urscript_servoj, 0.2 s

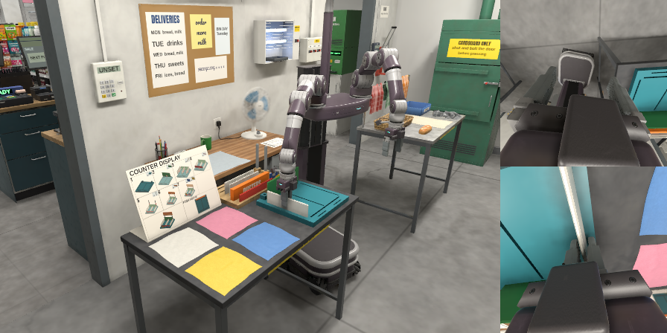R joints 56 80 15 52 0 34 -71, 338 -595 60, 0 0 -100, 26 -97 0, 18. L joints -28 45 22 79 0 33 28, 458 -25 223, 0 0 -100, 0 -100 0, 94. Torso joints 890. Base. Camera 1468 -1557 832, -77 52 -37, 56 83 -1
servoj([0.9709, 1.4022, 0.2535, 0.9010, 0.0021, 0.5851, -1.2335]) # right
rq_move(206) # right
servoj([-0.4913, 0.7841, 0.3892, 1.3871, 0.0001, 0.5815, 0.4911]) # left
rq_move(0) # left
set_torso([0.890])
set_base([0.000, 0.000, 0.0000])

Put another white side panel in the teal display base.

servoj([0.9692, 1.2725, 0.2810, 0.9965, 0.0019, 0.5921, -1.2317]) # right
servoj([-0.4909, 0.7834, 0.3897, 1.3881, 0.0004, 0.5805, 0.4905]) # left
set_base([0.000, 0.000, 0.0002])
